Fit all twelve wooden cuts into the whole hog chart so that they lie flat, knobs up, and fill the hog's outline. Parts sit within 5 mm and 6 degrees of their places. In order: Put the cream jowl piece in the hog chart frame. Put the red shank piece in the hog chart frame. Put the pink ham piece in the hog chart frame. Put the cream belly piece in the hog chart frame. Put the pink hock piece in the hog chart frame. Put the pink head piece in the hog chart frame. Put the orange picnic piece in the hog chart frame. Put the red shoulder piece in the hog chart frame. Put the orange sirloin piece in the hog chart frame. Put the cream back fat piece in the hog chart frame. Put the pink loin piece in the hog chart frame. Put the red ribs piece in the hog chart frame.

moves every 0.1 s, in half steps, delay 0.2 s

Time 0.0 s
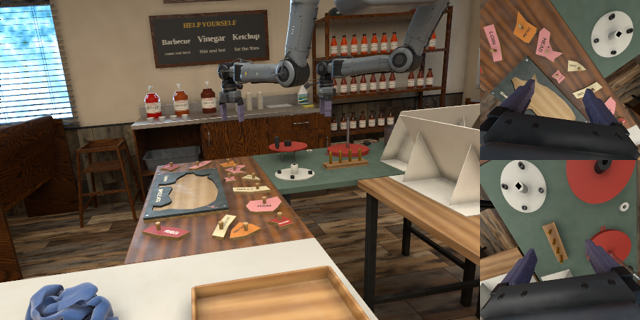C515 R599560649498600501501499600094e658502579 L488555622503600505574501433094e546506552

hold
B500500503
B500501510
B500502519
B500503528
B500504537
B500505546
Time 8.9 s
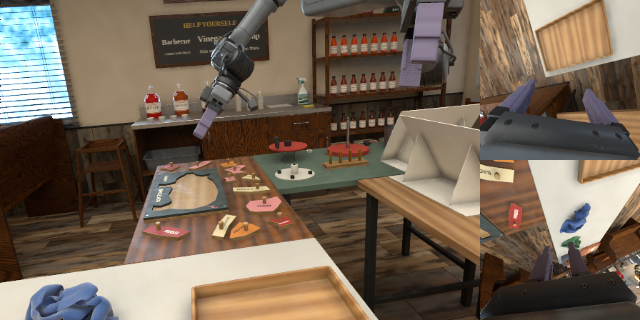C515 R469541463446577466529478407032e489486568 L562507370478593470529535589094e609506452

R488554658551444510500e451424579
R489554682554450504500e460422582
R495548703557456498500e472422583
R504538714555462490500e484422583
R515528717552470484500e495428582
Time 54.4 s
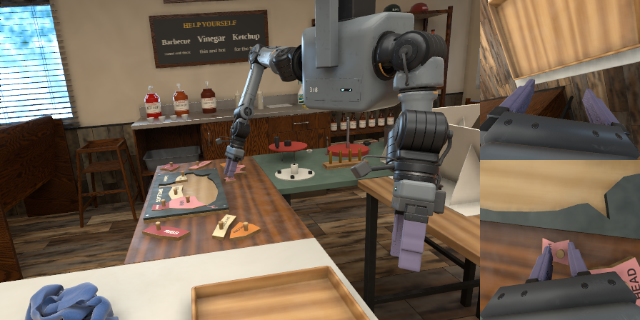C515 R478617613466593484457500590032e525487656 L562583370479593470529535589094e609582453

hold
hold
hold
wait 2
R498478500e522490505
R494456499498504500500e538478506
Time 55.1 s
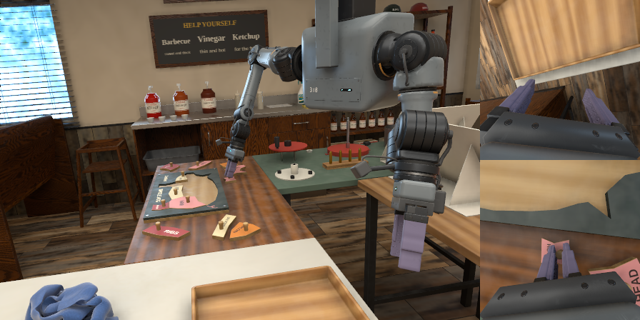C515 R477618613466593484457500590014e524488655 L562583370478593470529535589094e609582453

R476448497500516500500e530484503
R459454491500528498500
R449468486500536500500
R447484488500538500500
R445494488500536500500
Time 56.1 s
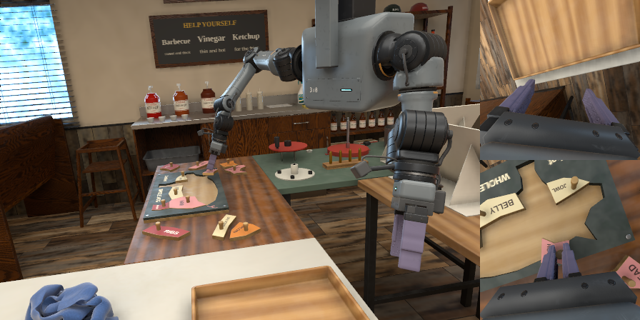C515 R456605609463593502506500600014e519491654 L562583370479593470529535589094e609582453

R449500490500536500500
R449500490502538500500
R447500488502538500500
R447500486500536500500
R449500488500536500500
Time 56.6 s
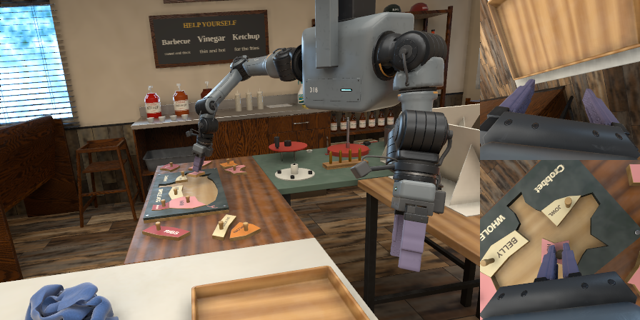C515 R441606606466593516541500591014e503498647 L562583370479593470529535589094e609582453

R449500488500538500500
R449500488500538500500
R449500488500536500500
R449500488502536500500e450514444
R449500488502536500500
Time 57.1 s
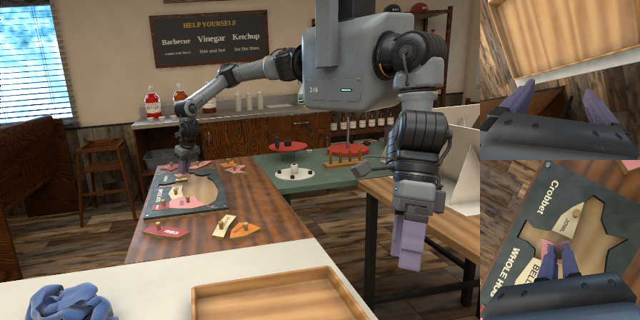C515 R427606603474593526571500571014e488505635 L562583370479593470529535589094e609582453

R447500488500536500500
R451504488500536500500
R459508489502530500500
R469514492502522500500
R482520496500512500500
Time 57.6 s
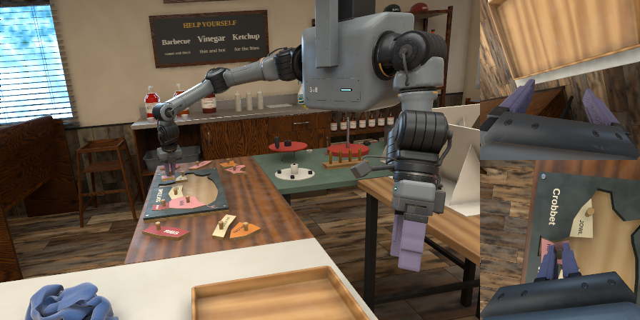C515 R413606600485593534591500542014e475510619 L562583370479593470529535589094e609582453

R494522499
R500516502
hold
hold
hold
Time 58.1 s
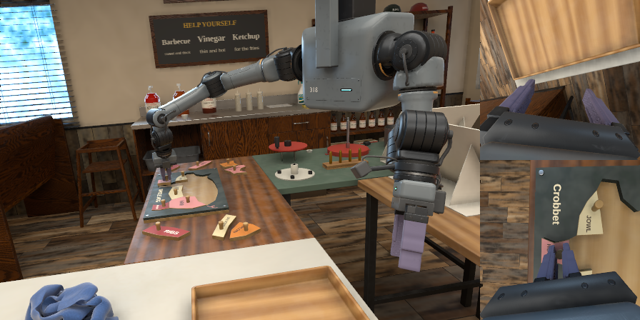C515 R409611599488593535594499535014e472513611 L562583370479593470529535589094e609582453

R500506500500502500500
R502514500
R502514500
R500510500
R500508500
R500508500
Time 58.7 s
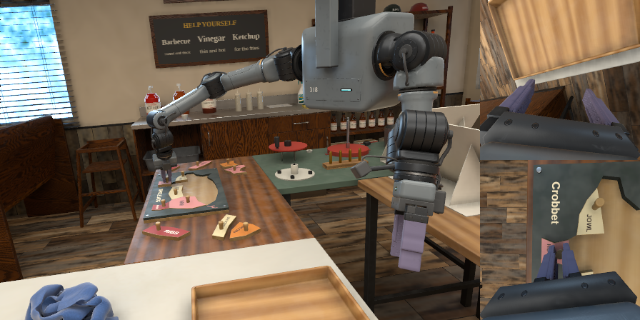C515 R410613599488593535594499534014e471514610 L562583370478593470529535589094e609582453

R500508500
R498506500
hold
hold
R500502500
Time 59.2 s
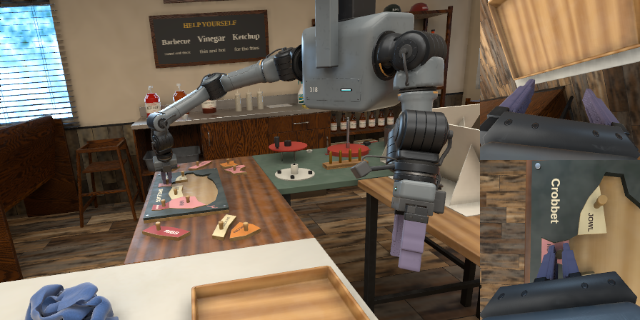C515 R410615599488593536594499534014e471515609 L562583370478593470529535589094e609581453

hold
R500502500500500502518
hold
hold
hold
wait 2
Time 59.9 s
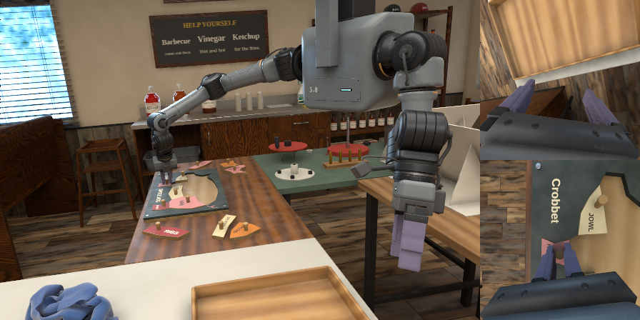C515 R409615599487593535594500534027e471515610 L562583370478593470529535589094e609582453

hold
hold
R500478500
R504456502
R528450519500498500500
R558456539500496498500
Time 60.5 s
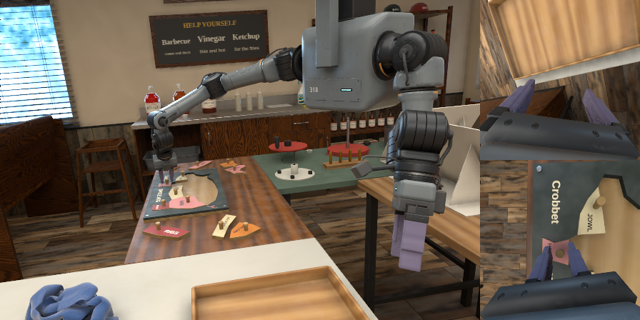C515 R410612599487593535594500534032e472515611 L562583370479593470529535589094e609582453

R580474554500496498500
R588492556500496500500
R588500554500496500500
R588502554500496500500
R588500556500496500500
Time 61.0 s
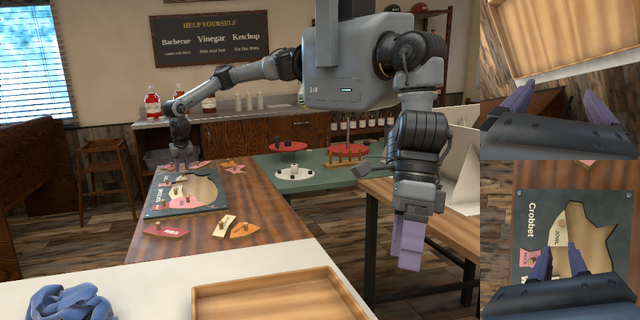C515 R428604611486593535593500538032e483507630 L562583370478593470529535589094e609582453

R590500559498496498500
R590502559498496498500
R588502556500494500500e579468549
R588500554500494500500e583472546
R588500554
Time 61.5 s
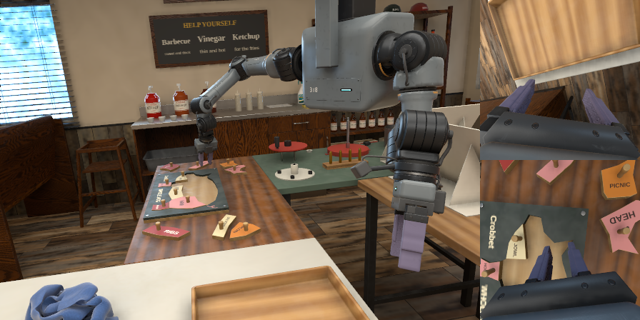C515 R454604627484593534591500542032e502498646 L562583370478593470529535589094e609582453

R588502556500496500500
R586506556
R571514546500496500500
R552522534498496500500e545484509
R530524520
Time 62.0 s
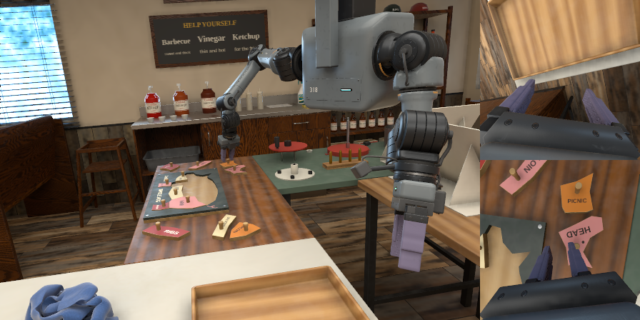C515 R478605642483592534589500545032e525488656 L562583370478593470529535589094e609581453

R511522507
R502514500
hold
R500502500
hold
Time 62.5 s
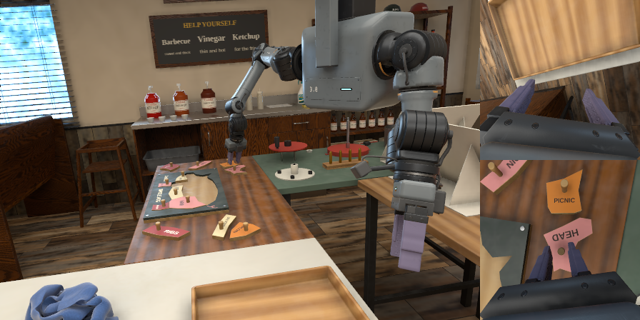C515 R484610645482593533589500547032e530486657 L562583370478593470529535589094e609581453

hold
hold
R500514500
R500530500
R500532500502498500500
R500526500502498500468
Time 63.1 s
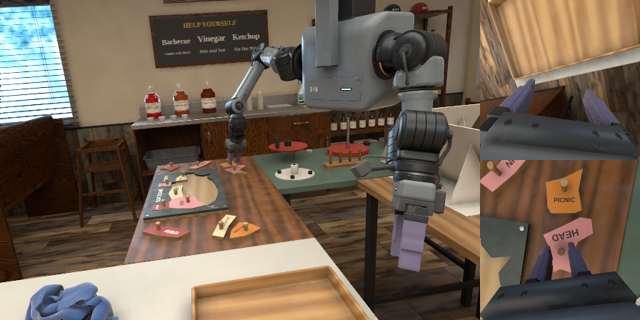C515 R484612645482593533589500546032e528487656 L562583370478593470529535589094e609581453

R500516500500500500500
R500508500
R500502500
hold
hold
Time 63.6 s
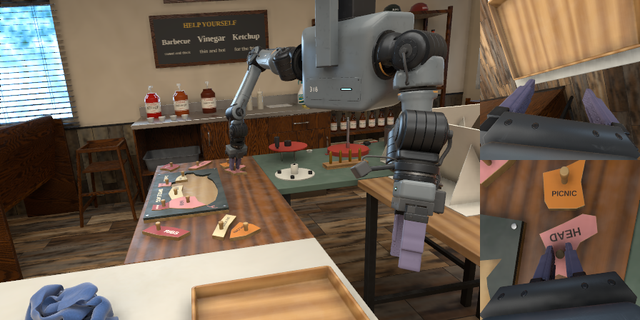C515 R484618645482593533588500547016e523490655 L562583370479593470529535589094e609581453

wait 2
R498480500
R494458497500496500500
R481450490500484500500e536482506
R466452482500474500500e532488506
R456466477500468500500
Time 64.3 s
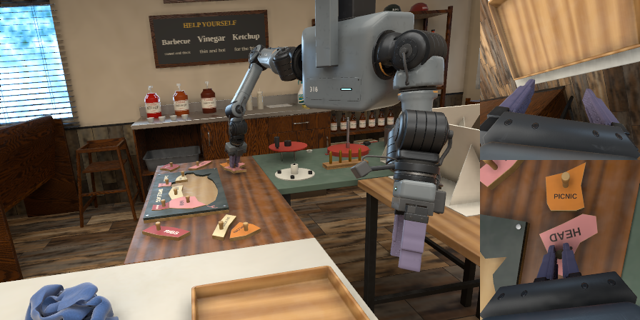C515 R483613645482593533588500548015e527487656 L562583370478593470529535589094e609581453

R453482474500466500500
R453494474500464500500
R455498475500464500500
R455498475500466502500
R455498475500466500500
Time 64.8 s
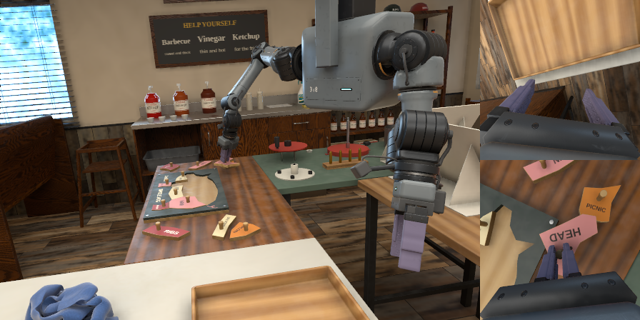C515 R472606639473593526569500572015e529486656 L562583370478593470529535589094e609581453

R453500474500464500500
R453500474500464500500e484510496
R455500475500466500500e490514499
R455498475500466502500e484508496
R455498475500466502500e477506493
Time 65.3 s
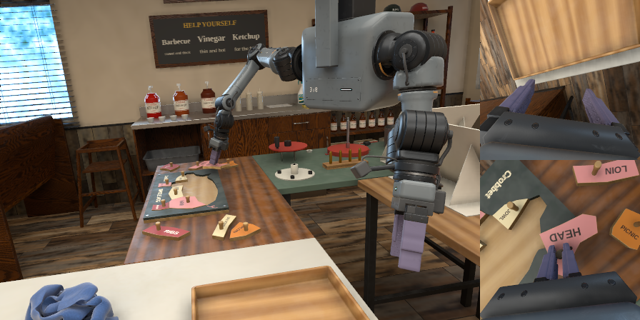C515 R458606632466593515541500591015e524487655 L562583370479593470529535589094e609582453

R455500475500464500500e477512493
R455502475500464500500
R458504477500468500500
R466510480500474500500
R474514485500480500500
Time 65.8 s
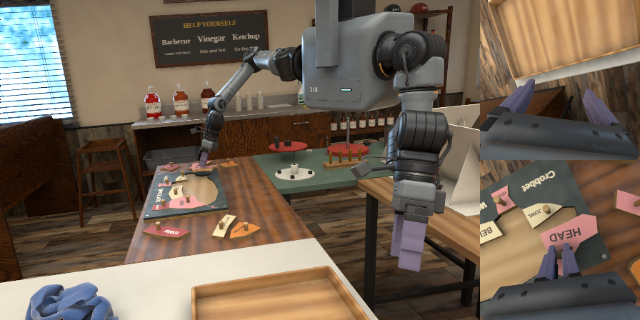C515 R446606625462593503508500600015e518490654 L562583370479593470529535589094e609581453

R485518492500488500500
R496520498
R500514500
hold
hold
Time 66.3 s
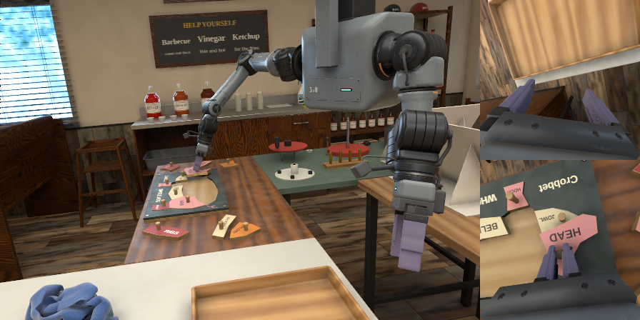C515 R440610621463593497491500600014e512493652 L562583370479593470529535589094e609581453

hold
R500502500
R500506500
R500508500498500500500
R500508500
R500510500
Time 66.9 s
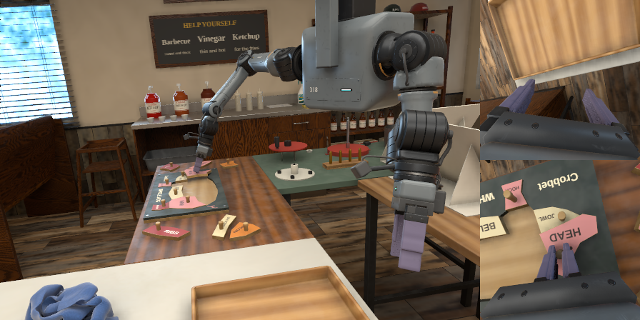C515 R440611621463593497492500600014e511493651 L562583370478593470529535589094e609581453

R500512500
R500512502
R500510502
hold
hold
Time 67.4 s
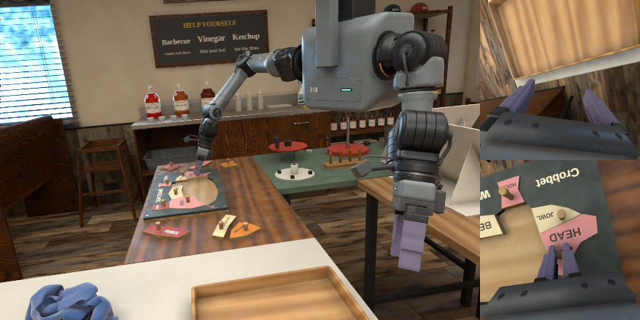C515 R439614622463593496492501600014e510494651 L562583370478593470529535589094e609581453

R500502502500500500517
hold
hold
hold
hold
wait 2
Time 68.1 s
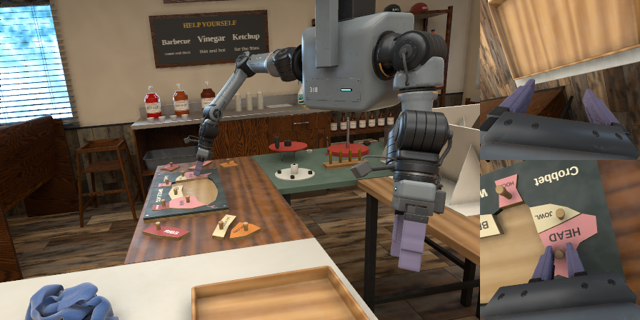C515 R440615622463593496492501600031e509495650 L562583370478593470529535589094e609581453

hold
R500476500
R504454504500496502500
R520450533500492502500e552470520
R537458565500490502500e572464524
R549476582500488502500e566462518
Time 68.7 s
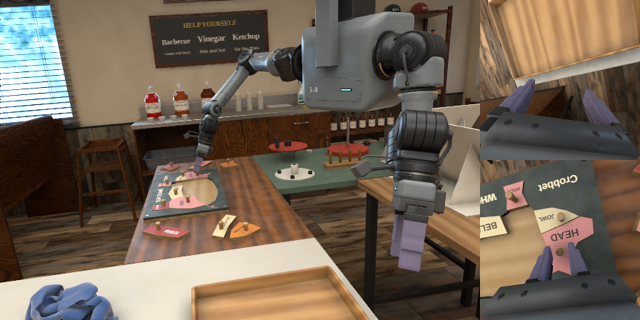C515 R440609623462592495489501599032e513492652 L562583370478593470529535589094e609581453

R554492589500486502500e559468513
R554498591500488502500
R554500591500488502500
R556502593500488502500
R554500593500488502500e534490504
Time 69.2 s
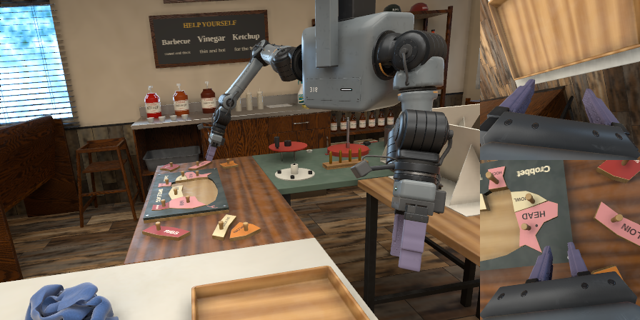C515 R455604646461592491478500598032e530483656 L562583370478593470529535589094e609581453

R554500591500486502500
R552504587500488502500
R546514576500490502500
R534522558498492502500
R518524532500494500500
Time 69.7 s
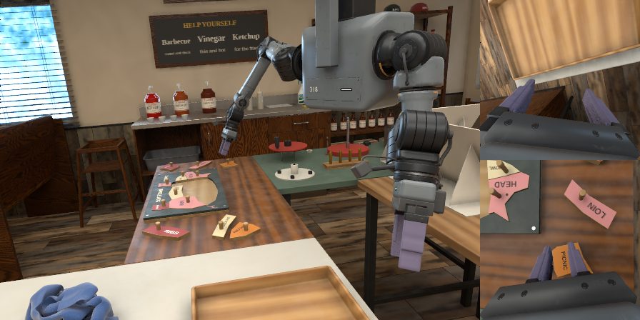C515 R470605671461591486467500594032e538480657 L562583370478593470529535589094e609581453

R509522511
R502516502500500500500
hold
R500502500
hold
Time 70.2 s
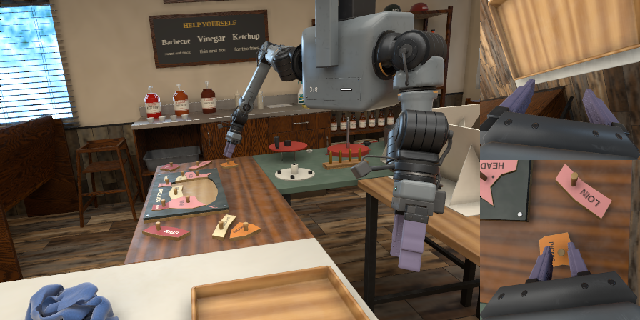C515 R474610677461591484463500593032e536485657 L562583370478593470529535589094e609581453

hold
hold
R500514500
R500530500e494528503
R500532498e496530504
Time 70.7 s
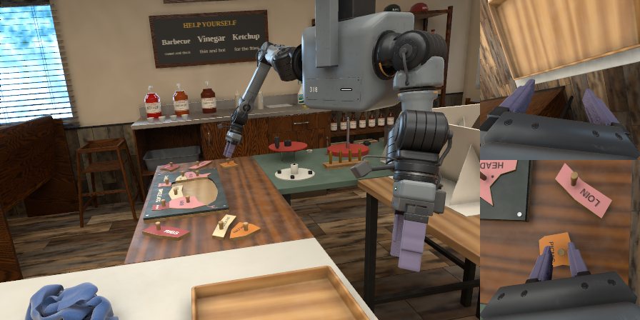C515 R474611677461591484463500593032e536485657 L562583370478593470529535589094e609581453

R500526500500500500468
R500516502
R500508502
hold
hold
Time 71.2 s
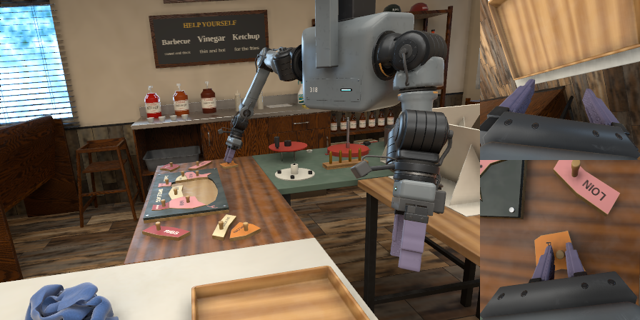C515 R474618677461591484463500593018e535491658 L562583370478593470529535589094e609581453

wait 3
R500480498
R498456496500502500500
R490438485500510500500
R480430467500520500500
R471448452500530500500
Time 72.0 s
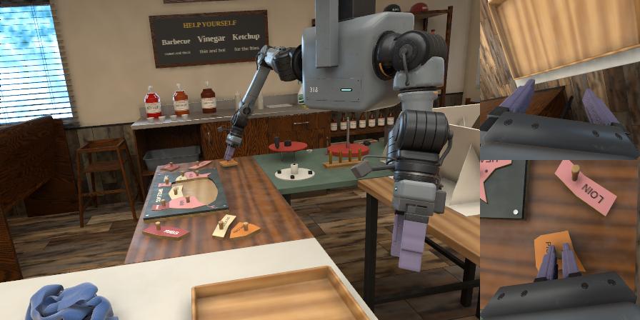C515 R474613677461591485464500593015e536487658 L562583370479593470529535589094e609581453

R466474446500534500500e518486498
R466490444500536500500
R466496444500536500500
R466500444500536502500
R466500444500536500500
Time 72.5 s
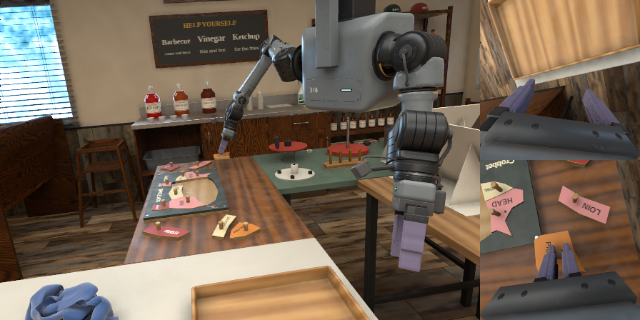C515 R466602664458591497491500600015e541479657 L562583370479593470529535589094e609582453

R466500444500534500500
R466500444500534500500e466524500
R466500444500536500500e462530500
R468500444500536500500
R468500444500536500500
